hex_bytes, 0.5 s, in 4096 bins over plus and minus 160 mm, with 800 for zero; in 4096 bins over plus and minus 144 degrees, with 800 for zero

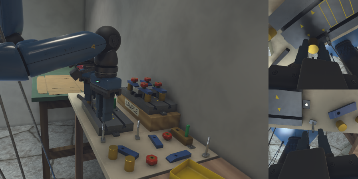R -73 241 551, 0 100 0, 66 0 -75, 24. L -167 267 789, -1 100 0, -33 0 -95, 25. Base. Camera 1046, 2 27 96, 100 -8 0

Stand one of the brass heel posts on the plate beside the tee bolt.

8027F7A127FA805808BF77F87FF853800800800FE9800800800
